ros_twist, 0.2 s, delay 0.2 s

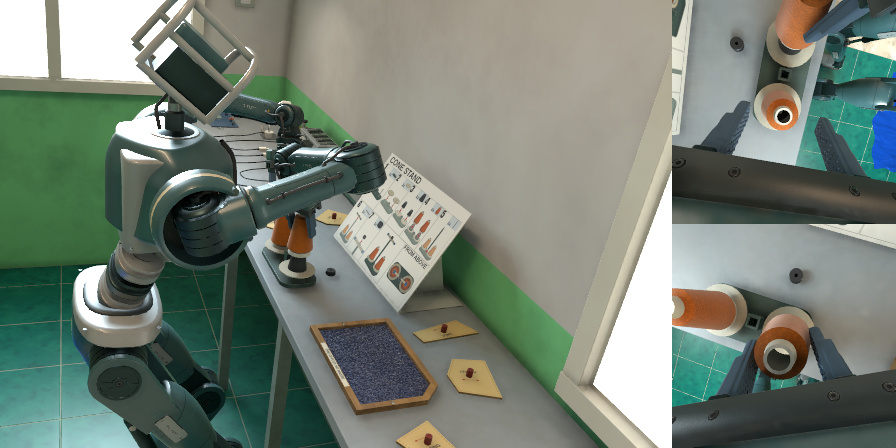R 365 102 153, 30 17 -94, 51 -86 0, 54. L 367 233 183, -2 -34 -94, -100 0 2, 72. Base. Camera -178 -1286 861, 38 83 -42, 93 -36 13

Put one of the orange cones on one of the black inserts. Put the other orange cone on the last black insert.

right_twist: {linear: {x: -0.001, y: 0.000, z: -0.104}, angular: {x: 0.00, y: 0.00, z: 0.00}}
right_gripper: {position: 0.046}
left_twist: {linear: {x: 0.000, y: 0.000, z: 0.000}, angular: {x: 0.00, y: 0.00, z: 0.00}}
left_gripper: {position: 0.072}
cmd_vel: {linear: {x: 0.000, y: 0.000}, angular: {z: 0.00}}
